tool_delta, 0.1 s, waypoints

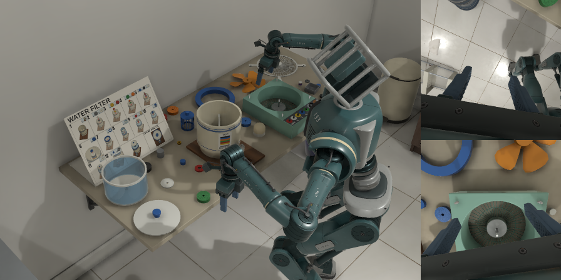R 256 1416 2135, -15 98 9, 54 0 84, 110. L 71 1371 1302, -1 100 1, 55 0 83, 64. Base. Camera 2297, 0 64 76, 100 0 0

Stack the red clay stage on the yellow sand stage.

R500500499500500499500 L501500500500500500500 B552501622
